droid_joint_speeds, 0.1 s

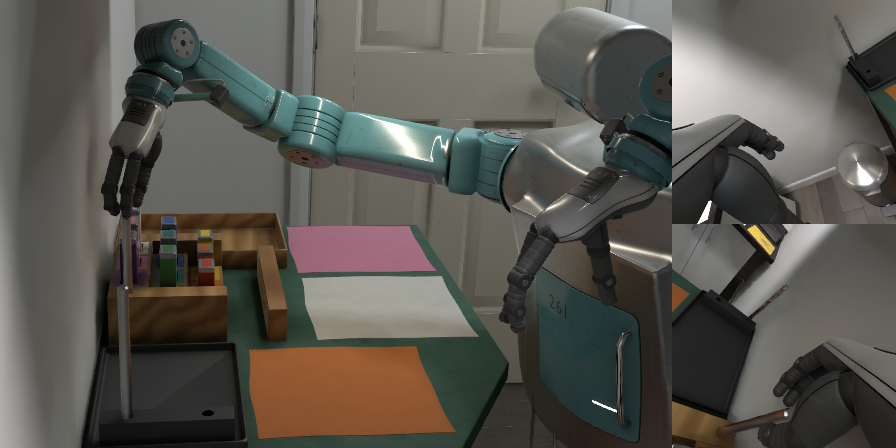R joints 109 46 -54 64 89 -88 -36, 669 -346 1004, 12 -9 -99, 64 76 1, 30, tips 15 24 124, 21 69 125, 4 69 125. L joints 147 62 -80 134 100 -98 73, 418 221 1043, 0 0 -100, -100 0 0, 96, tips 15 12 123, 21 -106 124, 4 -106 125. Torso joints 134. Base. Camera 1034 893 1416, -45 -83 -32, -88 47 4

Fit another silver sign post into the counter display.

[0.27, -0.16, 0.02, -0.30, -0.05, -0.21, -0.07, 0.69, 0.000, 0.000, 0.000, 0.000, 0.000, 0.000, 0.000, 0.000, 0.000, 0.00, 0.00, 0.00, 0.00, 0.00, 0.00, 0.00, 0.00, 0.000, 0.000, 0.000, 0.000, 0.000, 0.000, 0.000, 0.000, 0.000, 0.000, 0.000, 0.000, 0.00]
